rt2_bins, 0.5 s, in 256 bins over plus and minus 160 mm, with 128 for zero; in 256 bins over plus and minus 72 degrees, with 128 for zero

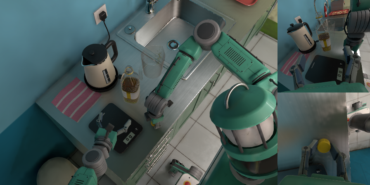R 404 -104 12, 0 0 -100, -85 52 0, 36. L 505 40 214, 33 -86 -37, -93 -36 0, 102. Base. Camera 184 277 1182, 29 -35 -89, -81 -59 -2

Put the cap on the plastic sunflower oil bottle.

0 128 128 142 128 128 128 192 128 128 128 128 128 128 31 128 128 128
